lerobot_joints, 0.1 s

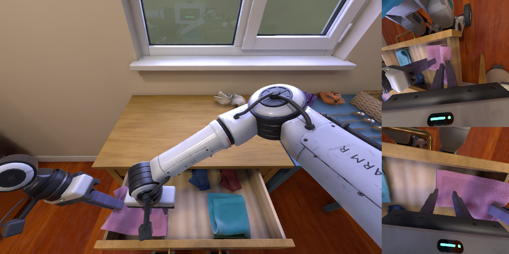R joints 89 -12 -115 97 -95 62 -69, 275 118 745, 0 6 -100, 0 100 6, 46. L joints 71 90 -96 133 97 -54 34, 275 240 805, -1 -47 -88, 0 88 -47, 9. Torso joints 318. Base. Head 0 45. Camera 151 0 1289, 71 0 -71, 0 -100 0
{"right_j1.pos": 89.3, "right_j2.pos": -11.9, "right_j3.pos": -115.1, "right_j4.pos": 97.2, "right_j5.pos": -95.5, "right_j6.pos": 62.2, "right_j7.pos": -69.1, "right_grip.pos": 36, "left_j1.pos": 70.8, "left_j2.pos": 90.1, "left_j3.pos": -96.4, "left_j4.pos": 133.1, "left_j5.pos": 96.6, "left_j6.pos": -53.7, "left_j7.pos": 34.1, "left_grip.pos": 7, "t1.pos": 317.8, "forward.pos": 0.0, "left.pos": 0.0, "turn_left.pos": 0.0, "pan.pos": 0.0, "tilt.pos": 45.0}

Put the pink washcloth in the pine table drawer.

{"right_j1.pos": 92.9, "right_j2.pos": -7.9, "right_j3.pos": -112.6, "right_j4.pos": 103.0, "right_j5.pos": -94.1, "right_j6.pos": 63.3, "right_j7.pos": -68.2, "right_grip.pos": 36, "left_j1.pos": 70.8, "left_j2.pos": 90.1, "left_j3.pos": -96.4, "left_j4.pos": 133.1, "left_j5.pos": 96.6, "left_j6.pos": -53.7, "left_j7.pos": 34.1, "left_grip.pos": 4, "t1.pos": 317.9, "forward.pos": -0.1, "left.pos": 0.0, "turn_left.pos": 0.0, "pan.pos": 0.0, "tilt.pos": 45.0}
